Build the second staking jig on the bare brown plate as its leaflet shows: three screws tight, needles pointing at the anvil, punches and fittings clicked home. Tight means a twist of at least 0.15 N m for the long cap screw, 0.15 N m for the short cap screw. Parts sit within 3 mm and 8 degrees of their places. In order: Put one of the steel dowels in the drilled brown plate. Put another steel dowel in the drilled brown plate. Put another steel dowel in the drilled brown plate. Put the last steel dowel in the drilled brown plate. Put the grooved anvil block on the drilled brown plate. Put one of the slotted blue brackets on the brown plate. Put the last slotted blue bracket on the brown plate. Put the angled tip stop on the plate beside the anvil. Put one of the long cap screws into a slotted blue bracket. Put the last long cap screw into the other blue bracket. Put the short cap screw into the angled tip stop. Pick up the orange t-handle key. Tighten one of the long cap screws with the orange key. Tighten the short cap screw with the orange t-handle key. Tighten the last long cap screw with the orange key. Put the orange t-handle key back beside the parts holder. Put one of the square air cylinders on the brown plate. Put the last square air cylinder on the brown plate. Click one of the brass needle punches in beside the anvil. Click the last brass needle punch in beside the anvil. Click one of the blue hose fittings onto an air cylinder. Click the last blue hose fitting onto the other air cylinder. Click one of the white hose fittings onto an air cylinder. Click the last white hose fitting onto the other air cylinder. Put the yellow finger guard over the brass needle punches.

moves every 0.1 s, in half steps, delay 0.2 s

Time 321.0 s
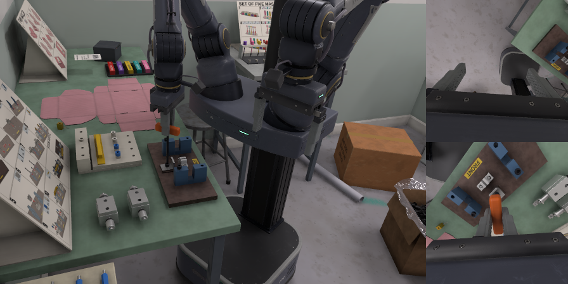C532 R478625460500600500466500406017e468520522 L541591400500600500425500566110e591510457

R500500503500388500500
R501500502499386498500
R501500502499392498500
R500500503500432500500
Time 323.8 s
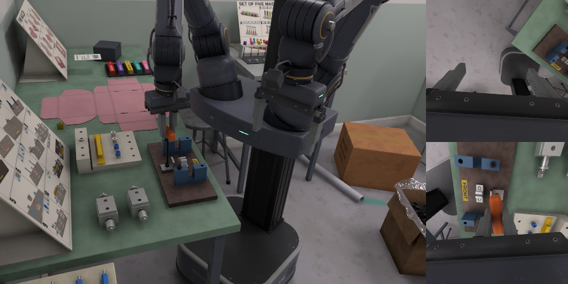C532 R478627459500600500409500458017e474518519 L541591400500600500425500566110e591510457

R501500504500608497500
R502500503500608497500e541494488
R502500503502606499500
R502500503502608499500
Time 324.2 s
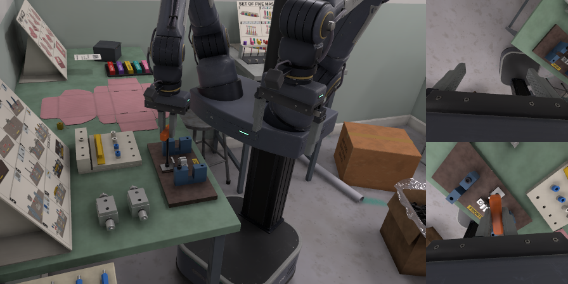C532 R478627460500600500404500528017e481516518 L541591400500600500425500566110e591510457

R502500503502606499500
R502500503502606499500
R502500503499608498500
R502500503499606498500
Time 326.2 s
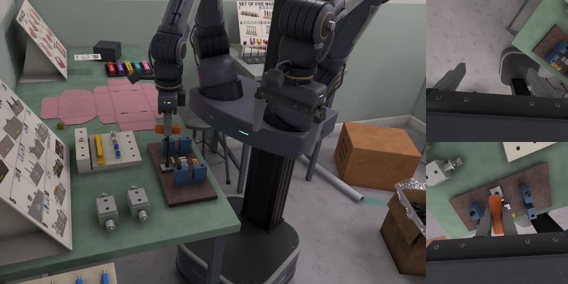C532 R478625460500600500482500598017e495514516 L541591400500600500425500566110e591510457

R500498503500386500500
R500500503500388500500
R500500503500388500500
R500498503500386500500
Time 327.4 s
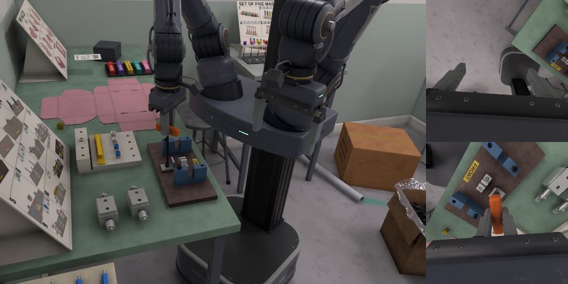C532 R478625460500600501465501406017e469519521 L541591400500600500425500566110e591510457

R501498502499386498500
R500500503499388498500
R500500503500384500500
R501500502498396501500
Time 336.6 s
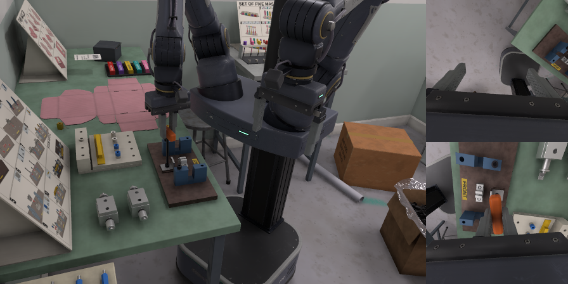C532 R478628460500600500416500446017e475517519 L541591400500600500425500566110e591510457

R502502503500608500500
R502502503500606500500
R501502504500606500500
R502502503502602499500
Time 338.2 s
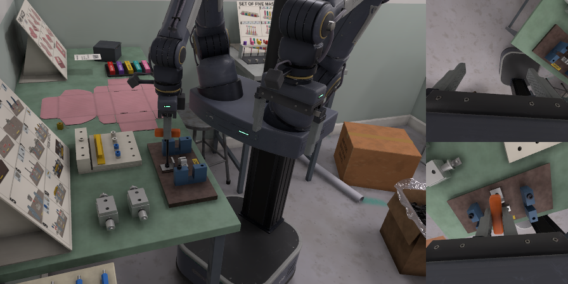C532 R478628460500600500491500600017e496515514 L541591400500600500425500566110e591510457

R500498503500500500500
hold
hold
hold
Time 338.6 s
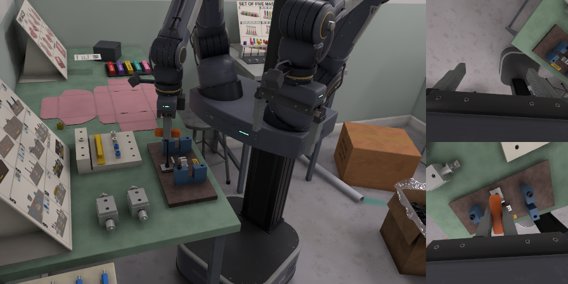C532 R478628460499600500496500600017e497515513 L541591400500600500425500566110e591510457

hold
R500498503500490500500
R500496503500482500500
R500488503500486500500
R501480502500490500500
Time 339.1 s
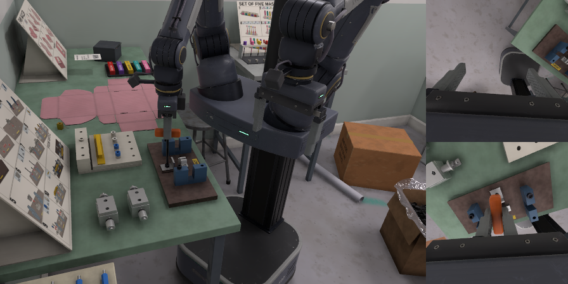C532 R478628460500600500493500600017e496515513 L541591400500600500425500566110e591510457

R503478500500466500500
R503480498500436500500
R502482496500414500500
R504482492500404500500
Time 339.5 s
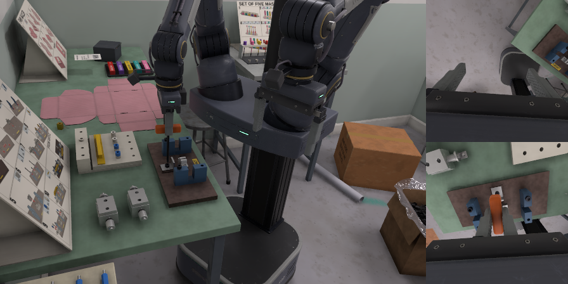C532 R478624459500600500470500595017e495514516 L541591400500600500425500566110e591510457

R507484492500400500500
R508486491500398500500
R507486489500396500500
R507488489500398500500
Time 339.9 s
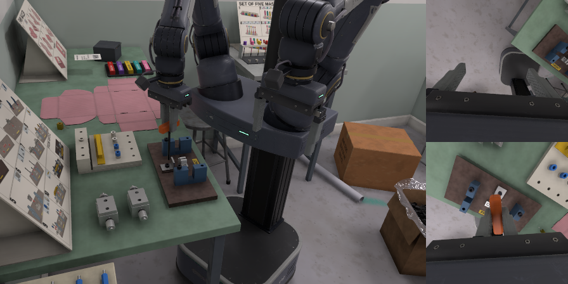C532 R479621457500600500413500550017e488514519 L541591400500600500425500566110e591510457

R508490491499398498500
R508490491499400498500
R507490489498398501500
R508492488498396501500
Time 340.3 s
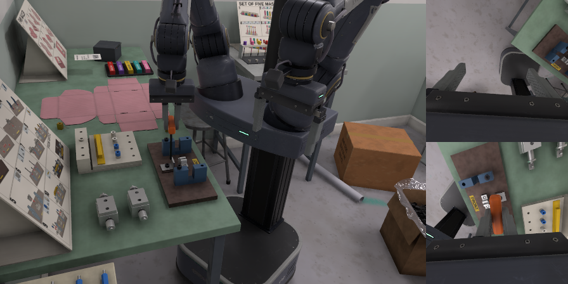C532 R481618454500600500403500475017e481515520 L541591400500600500425500566110e591510457

R510492490500398500500
R508492491500398500500
R507490489500396500500
R507492489500398500500
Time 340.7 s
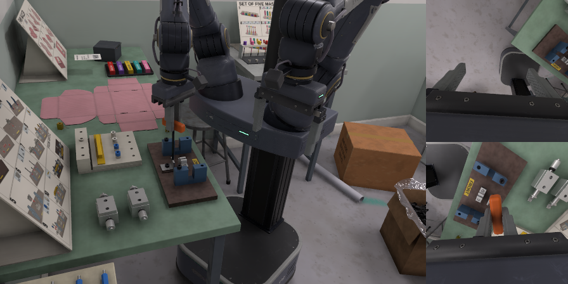C532 R482617452500600500441500420017e475518519 L541591400500600500425500566110e591510457

R510492490498398501500
R510492490498398501500e485514491
R510492490500396500500
R510492487500398500500
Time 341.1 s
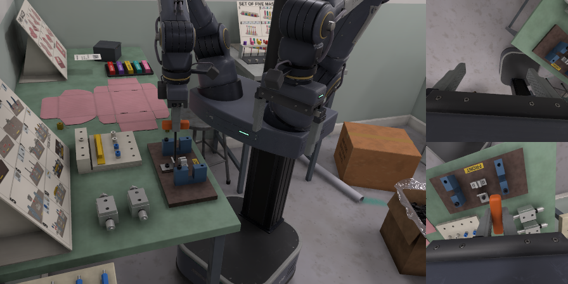C532 R484615449500600500525499403017e469521518 L541591400500600500425500566110e591510457

R509490485500398500500
R509492485500402500500
R508494488498420501500
R508498491498442501500
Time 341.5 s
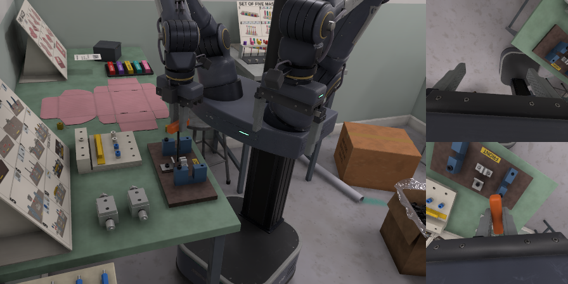C532 R486613445500600500585500448017e465525515 L541591400500600500425500566110e591510457

R505502496500470500500
R501504502
R500502503500498500500
hold
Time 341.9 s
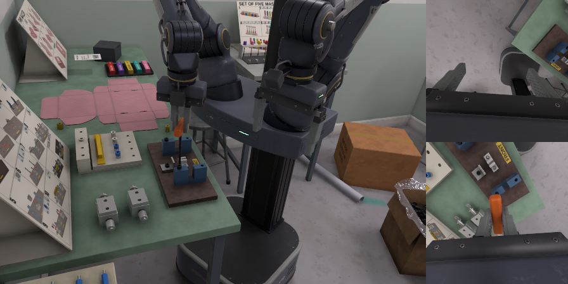C532 R488613443500600500598500482017e463528513 L541591400500600500425500566110e591510457

hold
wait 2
R498498504
hold
hold
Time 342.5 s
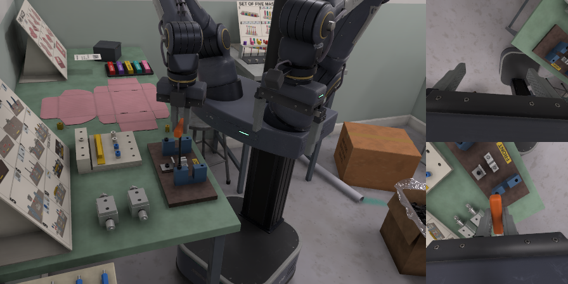C532 R488614443500600500598500483017e463528513 L541591400500600500425500566110e591510457

hold
R501502504
R501506504
R500508503
R501508502
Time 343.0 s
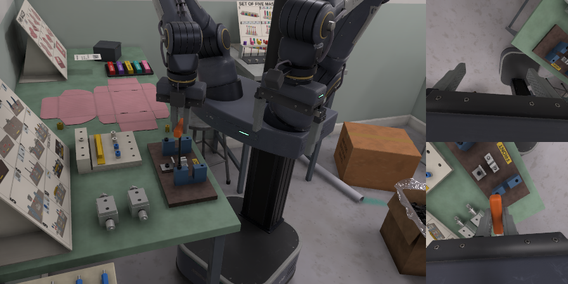C532 R487614443500600500598500483017e463528513 L541591400500600500425500566110e591510457

R501508502
R501510502
hold
hold
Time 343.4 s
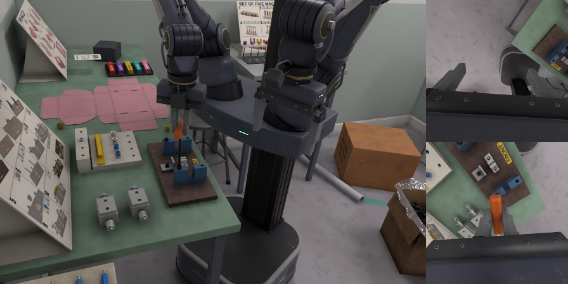C532 R488615444499600500598501483017e463529512 L541591400500600500425500566110e591510457

R500506503
R500502503
R500498503499500498500
R500496503
R501496502497500500500
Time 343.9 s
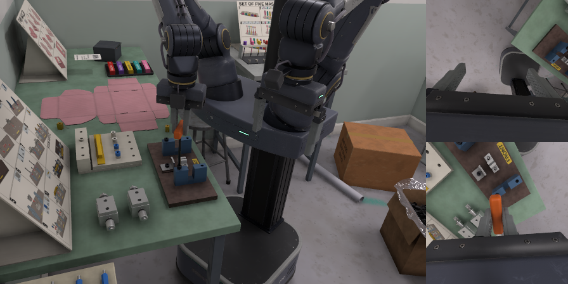C532 R487615444500600500598500483017e463529512 L541591400500600500425500566110e591510457

hold
R500502503
R500506503
R500508503
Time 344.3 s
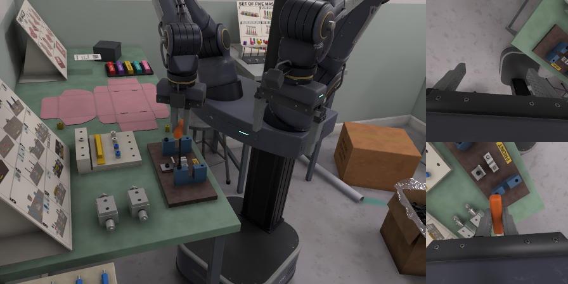C532 R488615443500600499598500483017e463528513 L541591400500600500425500566110e591510457

R500506503
hold
R500502503
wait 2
R500502503498546501500
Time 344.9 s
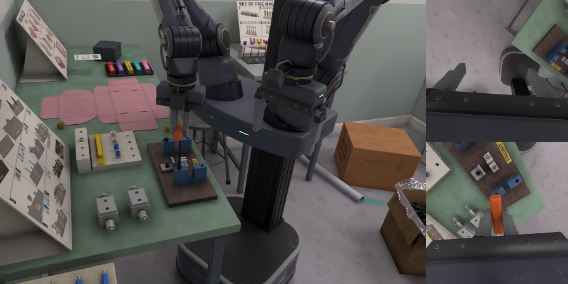C532 R487616443500600499598500483017e462529513 L541591400500600500425500566110e591510457

R500502503498594501500
R500502503500610500500
R500502503500612500500
R500502503501610502500
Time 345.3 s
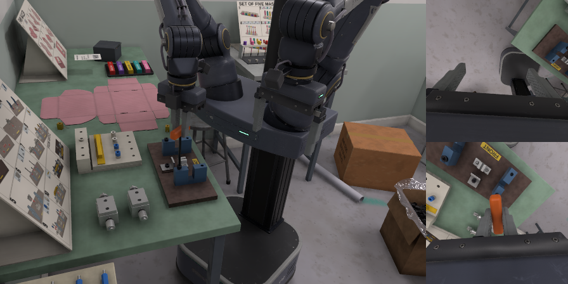C532 R488616444500600499581499441017e465527513 L541591400500600500425500566110e591510457

R500502503501612502500
R498502504501610502500
R498502504501610502500
R499502506501612502500
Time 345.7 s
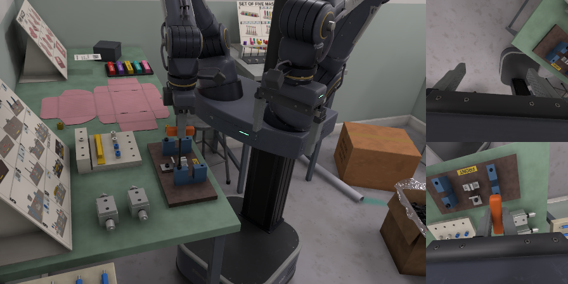C532 R488616443499600500511500401017e472523512 L541591400500600500425500566110e591510457

R499502506501610502500
R498502507501610502500
R498502507503610500500
R499502506503614500500
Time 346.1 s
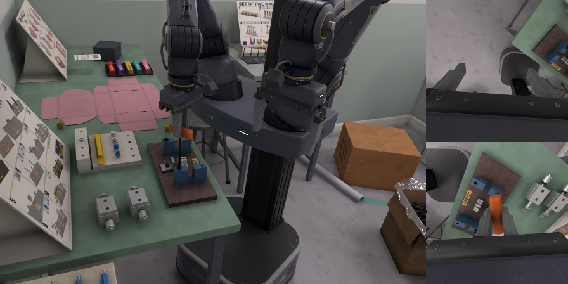C532 R488616443499600500434499425017e478520512 L541591400500600500425500566110e591510457

R499502506503610500500
R499502506503610500500
R499502506503612500500e543496489
R501502507503612500500
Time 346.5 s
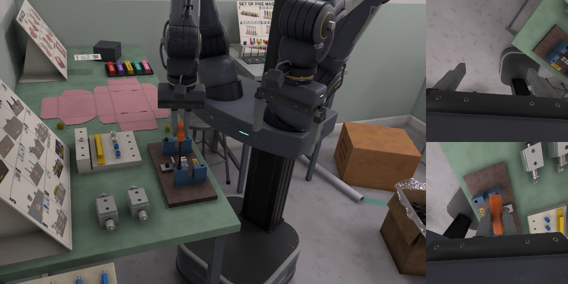C532 R488616443500600500401500489017e485518512 L541591400500600500425500566110e591510457

R501502507503612500500
R501502507503612498500
R501502507503612498500
R502502506502612499500
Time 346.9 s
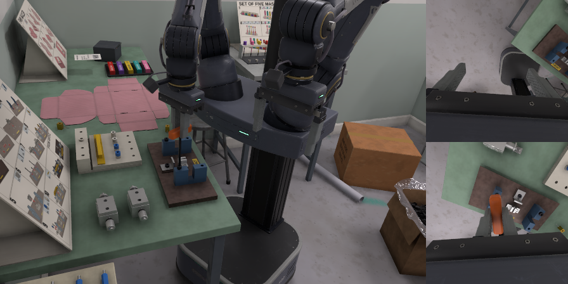C532 R487617443500600500425500566017e494517511 L541591400500600500425500566110e591510457

R502502506503612500500
R504502505503612498500
R501502504502612499500
R502502503502610499500
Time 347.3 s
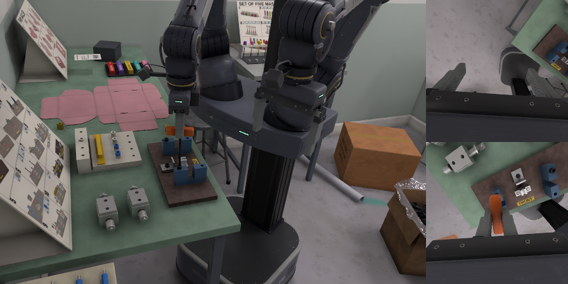C532 R487617443501600499511501599017e502517509 L541591400500600500425500566110e591510457

R501500504502602499500
R502496503500556500500
R502492503500508500500
R501488504500490500500
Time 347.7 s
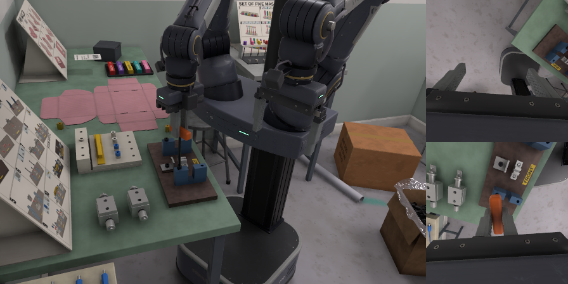C532 R487617443501600499576500565017e511518508 L541591400500600500425500566110e591510457

R501486504500486497500
R500492503502450499500
R500496503500410500500
R500498503499390498500e464496506
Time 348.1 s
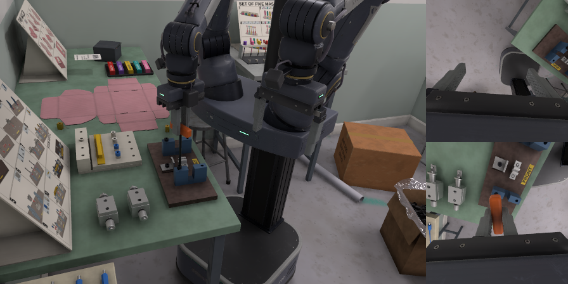C532 R488615444501600500569499573017e511518509 L541591400500600500425500566110e591510457

R500498503500388500500
R500498503500386500500
R500498503500386500500
R500498503500386500500
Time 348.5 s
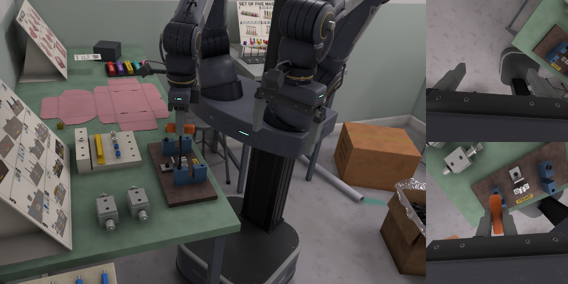C532 R488615444501600501493499600017e503517510 L541591400500600500425500566110e591510457

R500498503500386500500
R500498503500386500500
R500500503499386498500
R500500503499386498500
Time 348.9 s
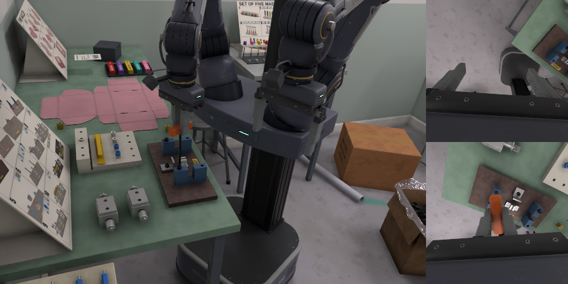C532 R488615444500600502419499558017e494517511 L541591400500600500425500566110e591510457

R500498503500386500500
R500498503500386500500
R500498503500384500500
R500498503500386500500
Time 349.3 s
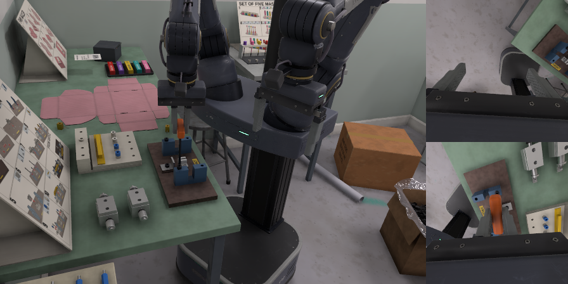C532 R487615444500600501403500476017e486518512 L541591400500600500425500566110e591510457

R500498503498384501500
R500500503498386501500
R500500503500386500500
R501498502500386500500
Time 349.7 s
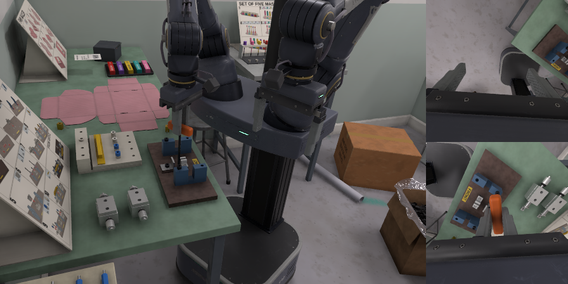C532 R487615444499600500457500410017e478520513 L541591400500600500425500566110e591510457

R501498502500388500500
R500498503500386500500
R500498503499386498500
R500500503500386500500e473514501
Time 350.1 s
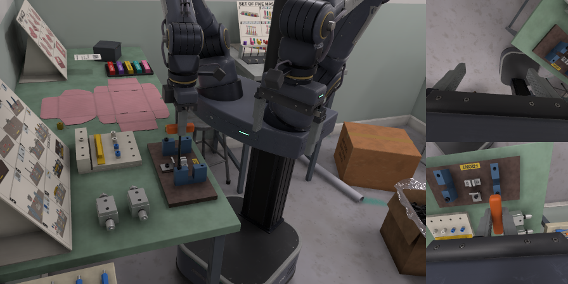C532 R488615444499600500531500405017e471523513 L541591400500600500425500566110e591510457

R500500503500394500500
R502500503500432500500
R501502502
R501504502
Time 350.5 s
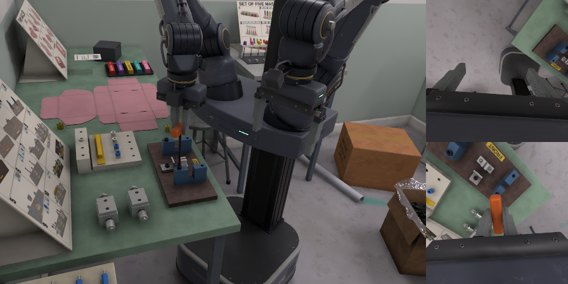C532 R487615444500600499592500460017e465526513 L541591400500600500425500566110e591510457

R500506503
R500508503500500500500
R500508503
hold
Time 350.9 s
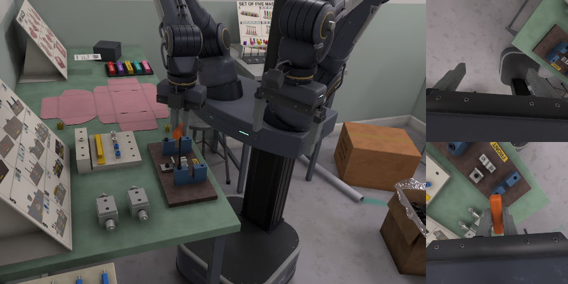C532 R488616443500600499595500470017e464527513 L541591400500600500425500566110e591510457

hold
R500502503500546500500
R501502504500590500500
R501502504500606500500
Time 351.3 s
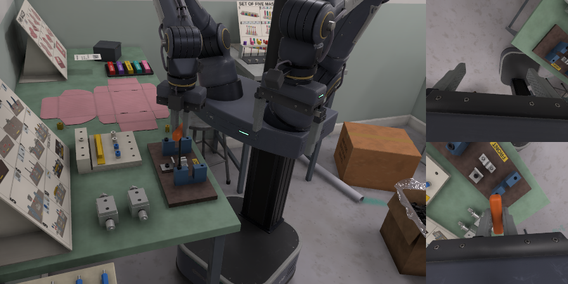C532 R488617443500600499594500466017e464528513 L541591400500600500425500566110e591510457

R500502503500610500500
R500502503501610502500
R498502504501610502500
R498502504501610502500
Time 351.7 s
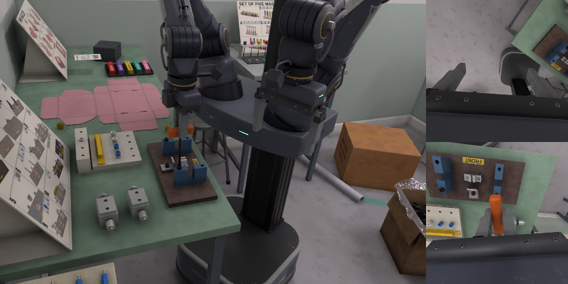C532 R488617443500600499541499409017e469524513 L541591400500600500425500566110e591510457

R499502506501612502500
R499502506501606502500
R498502507501608502500
R498502507503610500500
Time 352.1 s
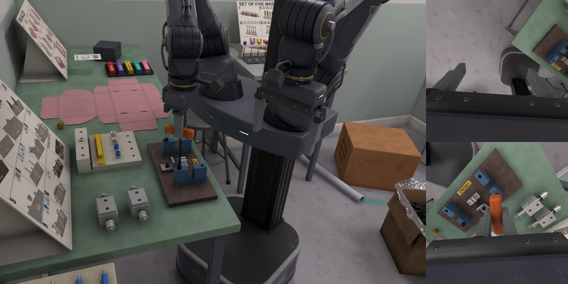C532 R488617443499600500461499408017e476521512 L541591400500600500425500566110e591510457

R499502506503610500500
R499502506503608500500
R499502506503610500500
R501502507503610500500
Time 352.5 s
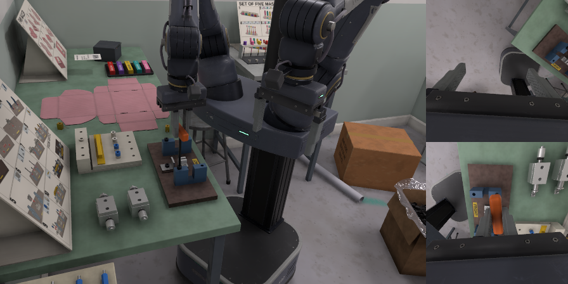C532 R488617443500600500406500465017e483519512 L541591400500600500425500566110e591510457

R501502507503610500500e541496491
R501502507503608498500
R501502507503610498500
R502502506504610499500
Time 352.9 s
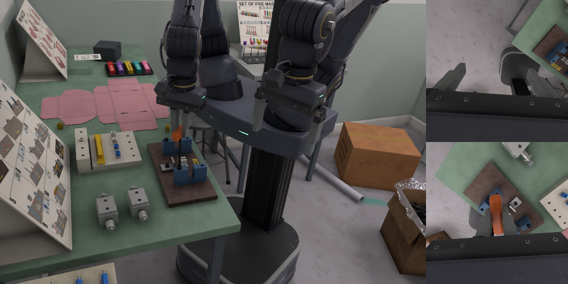C532 R488617443500600500410500544017e491517511 L541591400500600500425500566110e591510457

R502502506503610500500
R502502506502608499500
R502502506502608499500
R502502506502612499500
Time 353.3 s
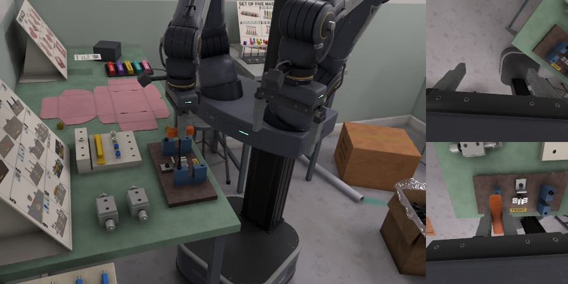C532 R487617443500600500471500596017e499517510 L541591400500600500425500566110e591510457

R502502506502608499500e547510488
R501502504502606499500
R502500503502600499500
R501496504
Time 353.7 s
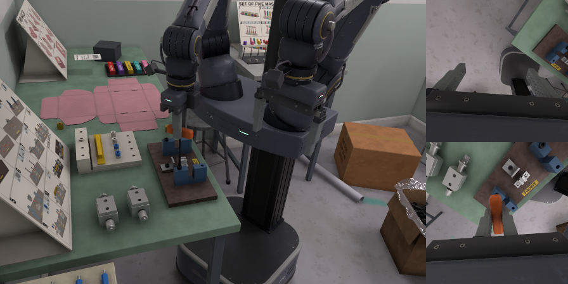C532 R487617443501600499551500586017e508518508 L541591400500600500425500566110e591510457

R501492504500506500500
R501488504500492500500
R501486504502488499500
R502490503502452499500
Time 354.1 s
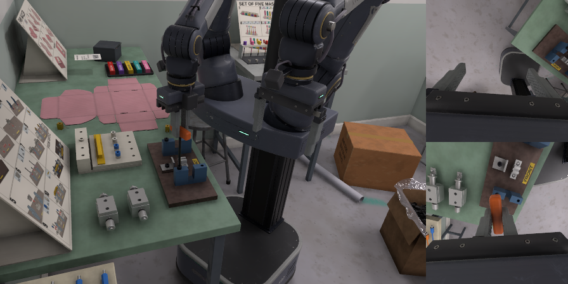C532 R487616443500600499574500567017e513519508 L541591400500600500425500566110e591510457

R500496503500410500500
R498498501499388498500
R500498503499384498500
R500498503500388500500
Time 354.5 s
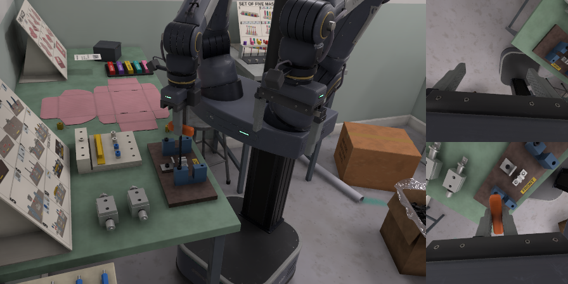C532 R488615444501600500535499594017e508517509 L541591400500600500425500566110e591510457

R500498503500386500500
R500500503500384500500
R500500503500384500500
R500498503500386500500
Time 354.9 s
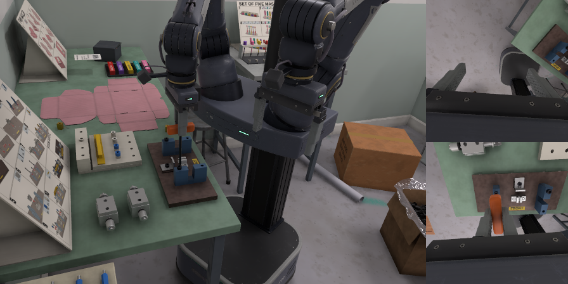C532 R488615444501600501451500587017e498517510 L541591400500600500425500566110e591510457

R500498503500388500500
R500498503500386500500
R501498504500384500500e470504504
R500498503500388500500
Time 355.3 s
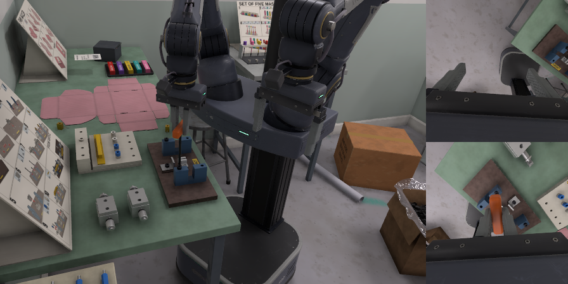C532 R488615444500600502402500518017e490517511 L541591400500600500425500566110e591510457

R500500503500386500500
R500500503500384500500
R500498503499386498500
R500498503499388498500
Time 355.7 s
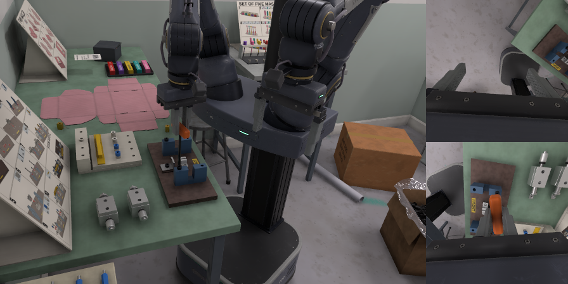C532 R488615444499600501423500436017e483519512 L541591400500600500425500566110e591510457

R500498503500386500500
R500498503500386500500
R501498502500386500500
R501500502498386501500
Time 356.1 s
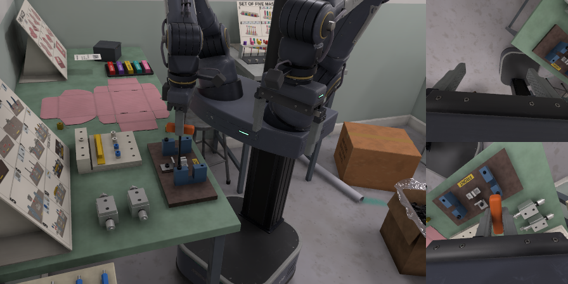C532 R488615444499600500499500400017e475521513 L541591400500600500425500566110e591510457

R500500503498384501500
R500498503500386500500
R500498503500394500500
R500502503500436500500
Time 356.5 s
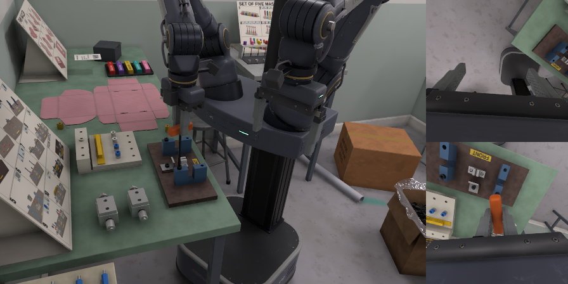C532 R488615444499600499568500427017e468524513 L541591400500600500425500566110e591510457

R500504503500476500500
R501504502500496500500
R501506502
R500508503
